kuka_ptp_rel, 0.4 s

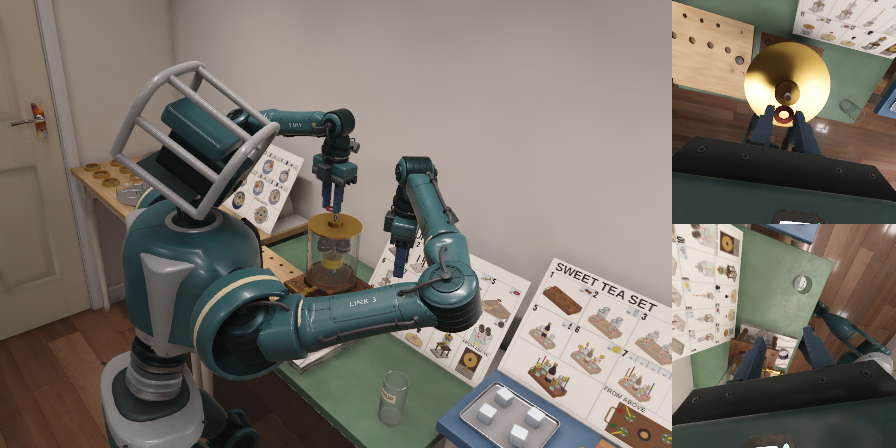R joints 113 36 -85 100 112 -104 115, 421 -139 368, 1 0 -100, -74 -67 -1, 52. L joints 121 35 -91 99 -62 102 79, 406 129 392, 0 0 -100, 21 -98 0, 27. Torso joints 355. Base. Camera -192 -808 907, 49 74 -45, 85 -52 7

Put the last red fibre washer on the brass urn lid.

R: PTP_REL {A1 -0.03, A2 0.03, A3 -0.01, A4 -0.02, A5 -0.02, A6 0.01, A7 -0.05}
L: PTP_REL {A1 -0.21, A2 -0.19, A3 -0.08, A4 0.03, A5 -0.17, A6 -0.23, A7 0.12}
L: GRIP(24.4)
